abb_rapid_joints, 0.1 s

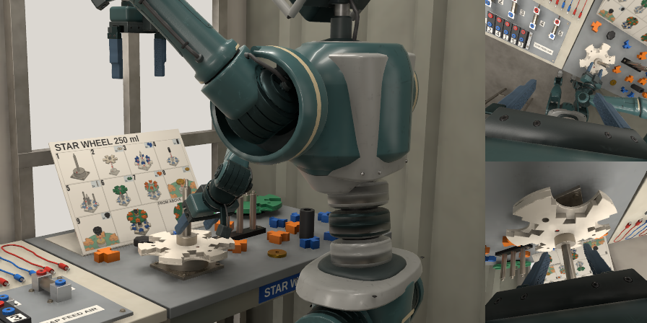R joints 87 9 -124 117 -142 99 -37, 409 -74 110, 69 -28 -67, 37 93 0, 65. L joints 142 27 -114 94 -45 92 -122, 402 109 464, 0 0 -100, 0 -100 0, 110. Torso joints 493. Base. Camera -471 1078 527, 54 -82 -18, -84 -55 1
T_ROB_R: MoveAbsJ [86.7,8.7,-124.4,117.2,-141.9,98.8,-37.1], vmax, fine, tool0;
T_ROB_R: g_MoveTo 64.7;
T_ROB_L: MoveAbsJ [142.2,27.2,-113.7,94.1,-45.0,91.9,-122.2], vmax, fine, tool0;
T_ROB_L: g_MoveTo 110.0;
Set_torso [493.4];
Set_base [0.0,0.0,0.0];

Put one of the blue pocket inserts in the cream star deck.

T_ROB_R: MoveAbsJ [90.5,10.4,-121.5,120.7,-138.6,100.1,-38.7], vmax, fine, tool0;
